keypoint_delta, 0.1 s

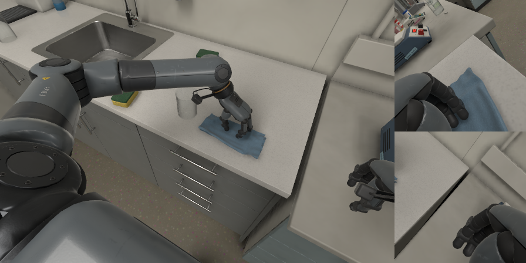R 333 416 161, 0 100 0, 47 0 88, 36, tips 17 20 123, 26 73 125, 6 73 124, -13 41 67. L 119 533 424, -1 100 1, -88 -1 48, 27, tips 17 -25 124, 26 -69 125, 6 -69 125, -13 -40 66. Camera 555, 0 79 62, 100 0 0

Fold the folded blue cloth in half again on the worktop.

R500500500498500496502500504t500500500i500500500m500500500r500500500 L500504500495501502503501498t500501501i500500500m500500500r500500499
